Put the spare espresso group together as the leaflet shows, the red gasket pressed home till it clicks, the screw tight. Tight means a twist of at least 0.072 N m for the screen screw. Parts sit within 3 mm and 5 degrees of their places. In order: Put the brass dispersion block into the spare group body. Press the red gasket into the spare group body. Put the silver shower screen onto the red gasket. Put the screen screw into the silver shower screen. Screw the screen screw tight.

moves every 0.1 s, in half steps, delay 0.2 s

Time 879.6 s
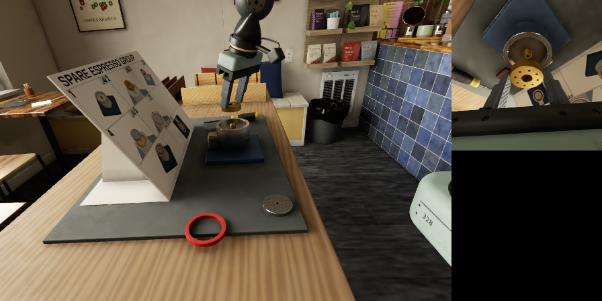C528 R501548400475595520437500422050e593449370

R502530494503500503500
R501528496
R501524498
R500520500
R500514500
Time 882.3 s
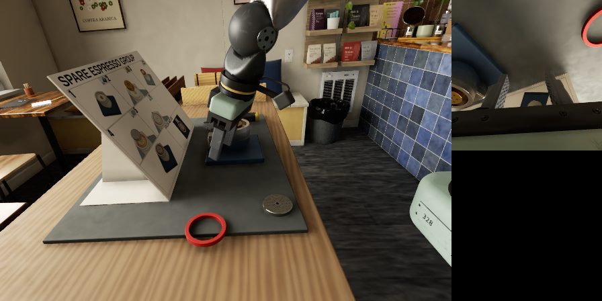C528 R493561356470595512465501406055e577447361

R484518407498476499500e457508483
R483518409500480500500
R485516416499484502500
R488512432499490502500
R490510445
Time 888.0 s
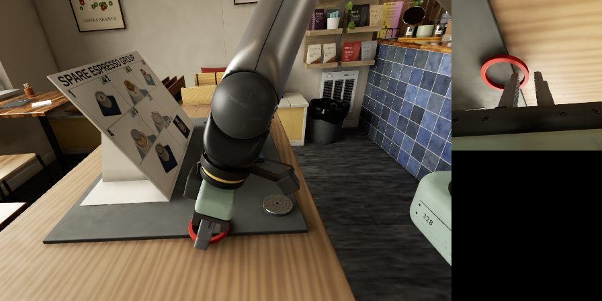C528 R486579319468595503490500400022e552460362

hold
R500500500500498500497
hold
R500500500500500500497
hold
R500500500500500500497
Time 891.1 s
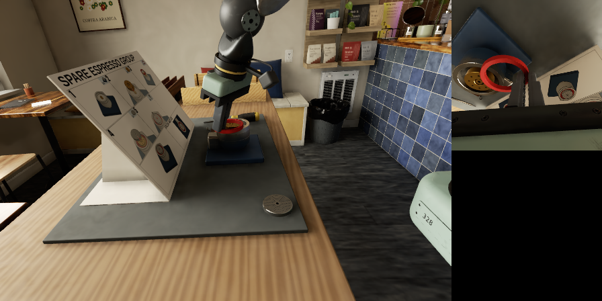C528 R493553381475595519439500421005e586452373

R505512544502504501500
R503516527
R500516511
R499510502
hold
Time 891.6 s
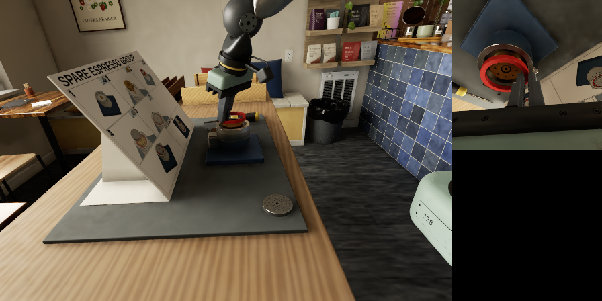C528 R495556393476595521436500423005e587455377

R500500500
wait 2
R500502500
R500506500
R500508500
R501508498
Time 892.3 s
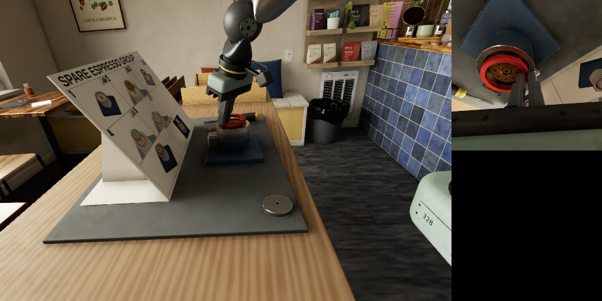C528 R495557394476595521436500423005e587455377

R501506498
R500504500
hold
hold
hold
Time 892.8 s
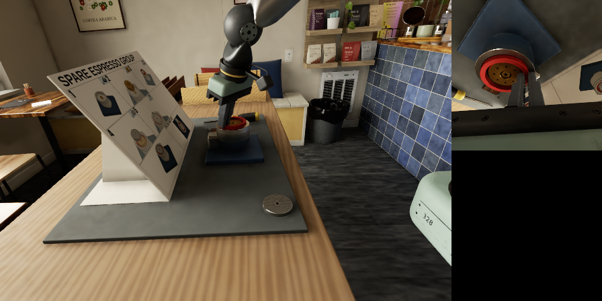C528 R495558393476595521436500423005e586455378

R500502500500500500540
R500502500500500500540
R500500500500500500530
hold
hold
hold
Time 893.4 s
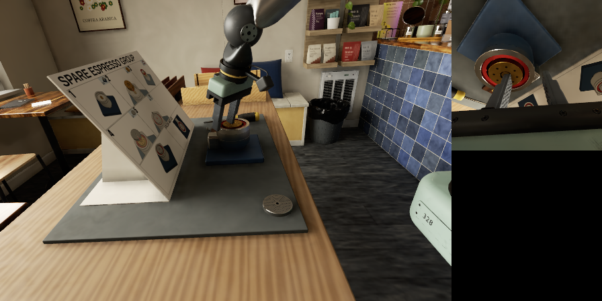C528 R495559393476595521436500423056e586456378

R501496503
R503488503
R509486510503500503500
R516492521506500508500
R520500526507502509500
R519508524506502508500
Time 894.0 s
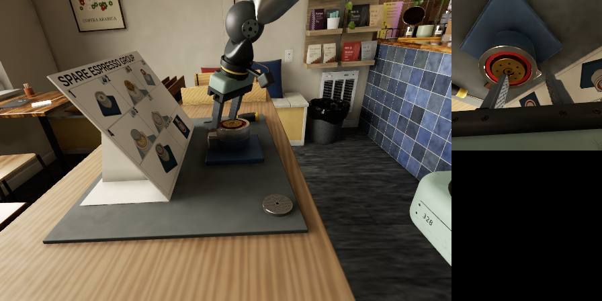C528 R496556395474594522436500423056e589454376

R512512515504500506500
R507512509
hold
R500502500
R500502500
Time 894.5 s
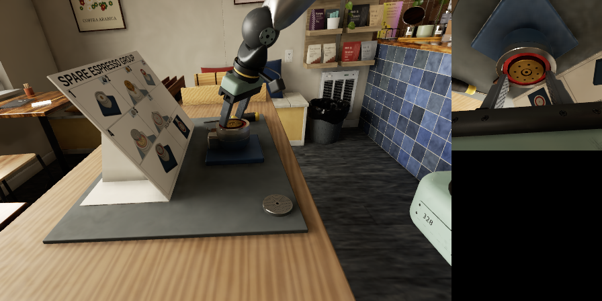C528 R500559400469591526435500424056e591452375

hold
hold
R500500500500500500495
hold
hold
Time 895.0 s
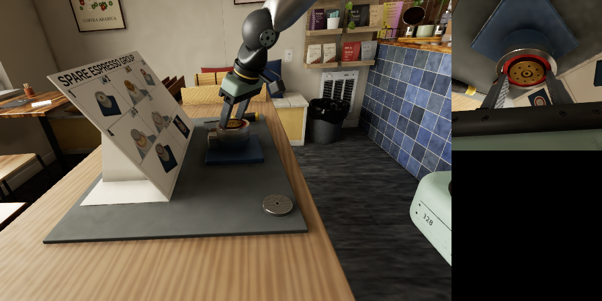C528 R500559400469591526435500424056e591453375

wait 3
R500502500
R500506500
R500510500
R500514500
R500520500
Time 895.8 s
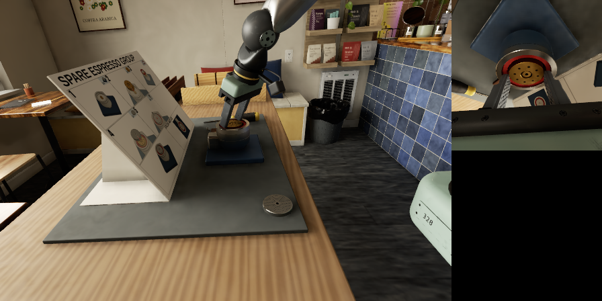C528 R500560400469591526435500424051e591453376

R500528500
R500532500
R500536500
R500538500
hold
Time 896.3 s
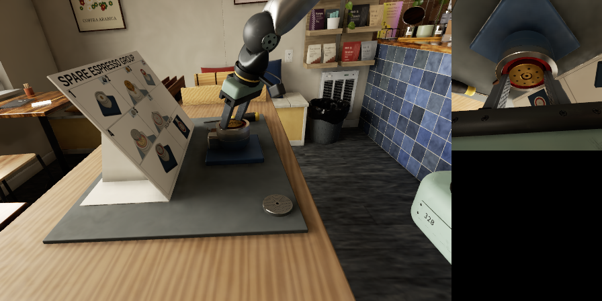C528 R500560400468591527435500424051e590453375

hold
R500536500
R500530500
R501518498
R501508498
R501500498e499496497
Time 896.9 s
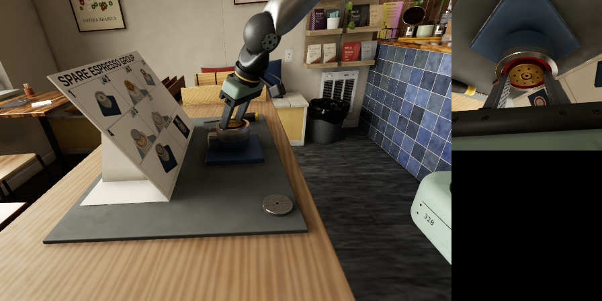C528 R500560400468591527435500424051e590453375

R501494498
R500490500
R499492502
R500496500
hold
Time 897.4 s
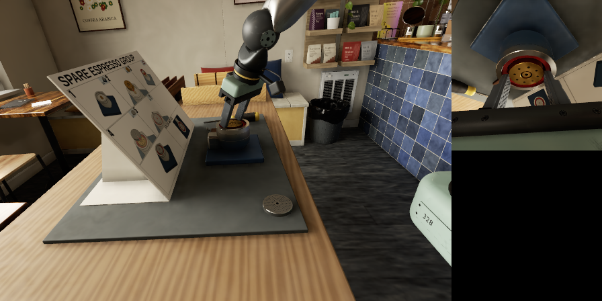C528 R500559400469591526435500424051e591452375

hold
hold
R503488492500500500519
R507480481
R517486453501496498500
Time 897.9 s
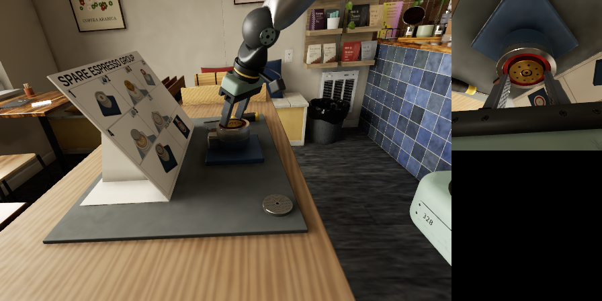C528 R500557399469591526435500424051e592451374

R525500424499490497500
R530510411498484495500
R531516407496478492500
R530518404496474492500
R532518405496474492500
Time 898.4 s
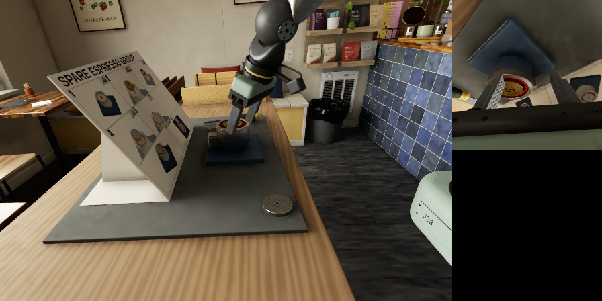C528 R507557379469593521445501416070e594445365

R531518407496474494500
R531520407496474494500
R530522411496476494500
R526522416495480496500
R522522431497488497500
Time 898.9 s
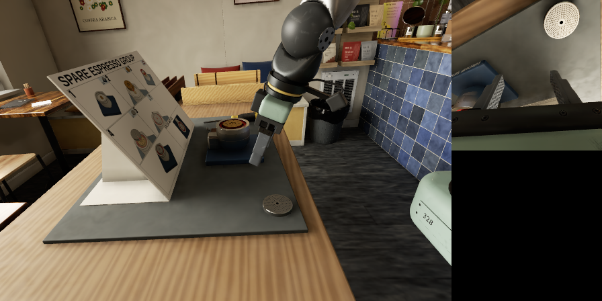C528 R516563353471595511467501405070e594441358

R517522447499494497500
R510520465498496499500
R507516481
R505510491
R501504496
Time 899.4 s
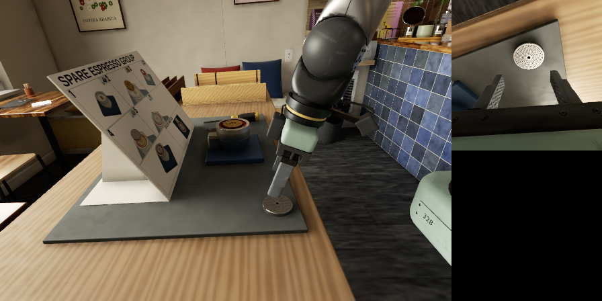C528 R520568340471596508474500403070e588440353

hold
hold
R497516501
R493530502
R491538501e456518516
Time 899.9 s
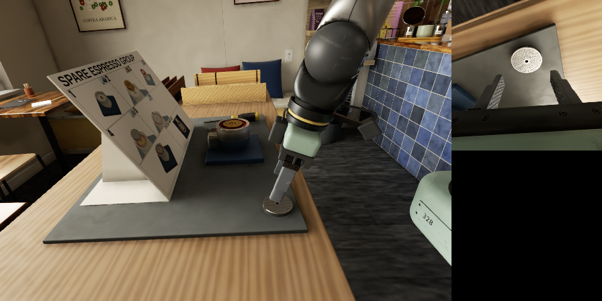C528 R520570339471596508474500403070e586440353

R496538501
R498530499
R500520500
hold
hold
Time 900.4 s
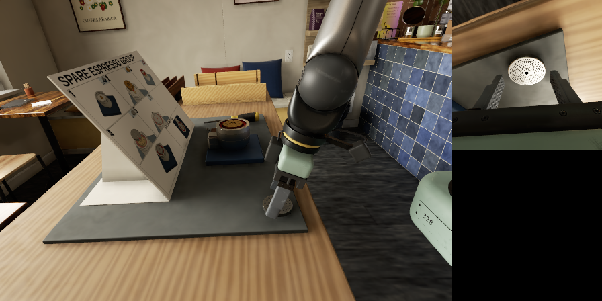C528 R519579339472596507474500403070e576446359

hold
R500500500500500500496
hold
R500500500500500500496
hold
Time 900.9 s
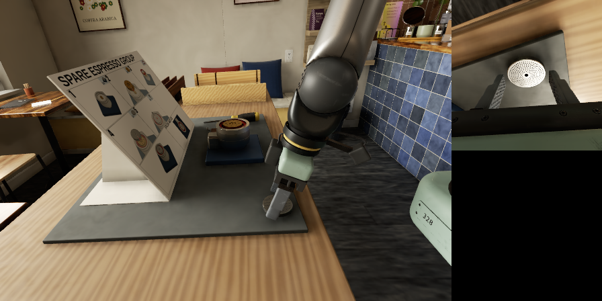C528 R519579339472596507474500403066e576446360

R500500500500500500496
hold
R500500500500500500496
hold
R500500500500500500496
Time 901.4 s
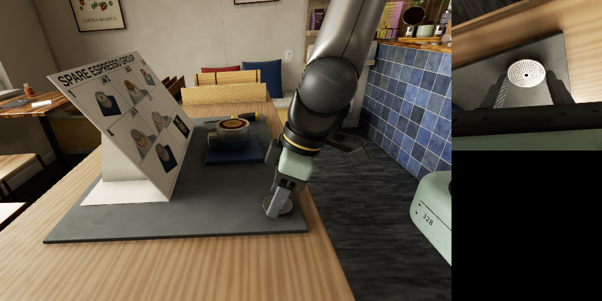C528 R519579339472596507474500403056e576446360

hold
R499492502
R499474504
R496456518500502500500
R488444540500506500500
R480444563500510500500
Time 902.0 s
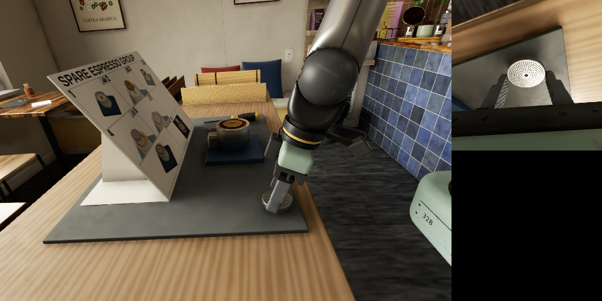C528 R518573341472596508473500404056e581442355

R476452580501514498500
R473462588499518497500
R470468589500522500500
R470470591502524501500
R471472594502524501500
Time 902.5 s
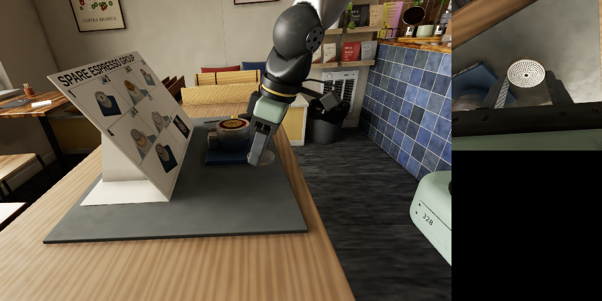C528 R510560365474596512457500410056e593443362

R472474592500522500500
R473476588500520500500
R475482582502518501500
R476488572502512501500
R479496560501508503500
